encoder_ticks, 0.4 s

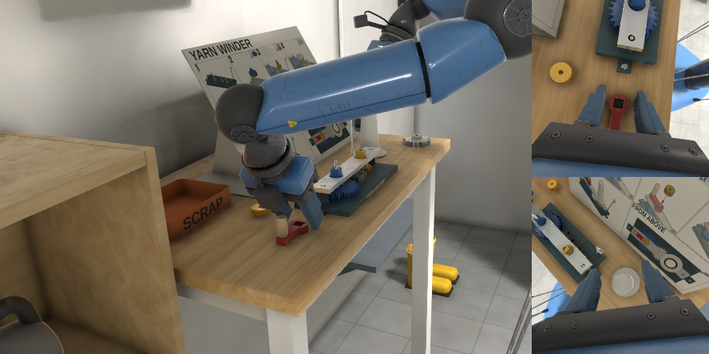R joints 2 -1 100 28 -79 123, 502 -127 122, 34 45 -83, 81 -59 1, 62. L joints 23 10 68 30 -92 65, 455 252 24, 0 -54 -84, -100 0 0, 44. Torso joints 817. Base. Camera 79 903 357, 52 -79 -33, -85 -53 -8
2071,2031,3184,2369,1152,3449,62,2306,2166,2824,2389,1000,2783,44,817,0,0,2048

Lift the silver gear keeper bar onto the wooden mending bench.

2072,2031,3185,2369,1152,3449,62,2278,2131,2969,2405,917,2865,60,817,0,0,2048
